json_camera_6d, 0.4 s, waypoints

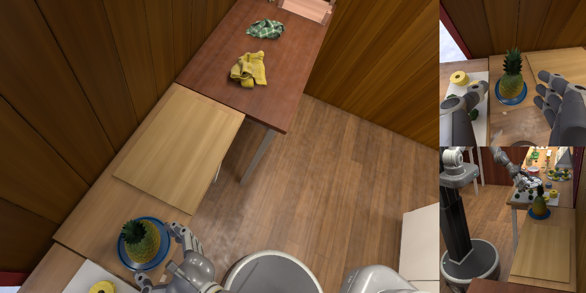R -150 268 626, -70 -17 70, 60 -66 44, 98, tips 0 -62 176, 30 59 178, 0 59 178, -30 59 178. Camera 952, 12 -47 -87
{"arm": {"position": [-0.150, 0.268, 0.626], "rotation": [-0.387, -0.731, -0.563, 0.603, -0.662, 0.445], "gripper": 0.098, "thumb": [0.000, -0.062, 0.176], "index": [0.030, 0.059, 0.178], "middle": [0.000, 0.059, 0.178], "ring": [-0.030, 0.059, 0.178]}}

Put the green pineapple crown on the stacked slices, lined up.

{"arm": {"position": [-0.129, 0.273, 0.606], "rotation": [-0.388, -0.730, -0.562, 0.605, -0.662, 0.443], "gripper": 0.098, "thumb": [0.000, -0.062, 0.176], "index": [0.030, 0.059, 0.179], "middle": [0.000, 0.059, 0.178], "ring": [-0.030, 0.058, 0.178]}}
